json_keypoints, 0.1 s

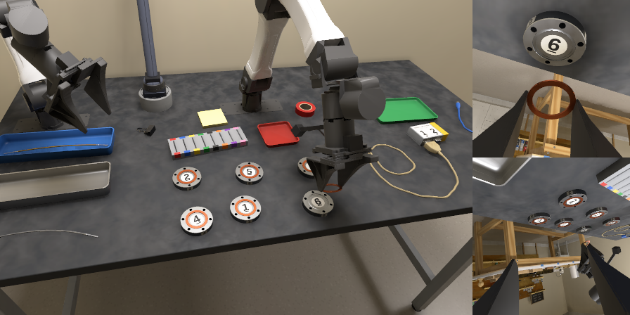R 295 -116 980, 44 64 -63, -82 57 0, 72. L 492 367 899, 54 5 -84, -14 99 -3, 47. Camera 908 60 1393, -72 17 -67, 20 98 4
{"right": {"points": [242.6, -192.2, 1056.1, 333.2, -141.7, 980.1, 257.1, -89.4, 980.2]}, "left": {"points": [427.8, 360.8, 999.8, 487.5, 400.3, 897.8, 497.1, 333.7, 899.8]}}

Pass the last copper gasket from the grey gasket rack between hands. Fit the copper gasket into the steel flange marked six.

{"right": {"points": [243.6, -192.5, 1057.8, 334.3, -142.0, 982.2, 258.8, -89.8, 982.2]}, "left": {"points": [423.2, 354.1, 976.9, 479.4, 395.2, 873.7, 488.8, 329.9, 874.0]}}
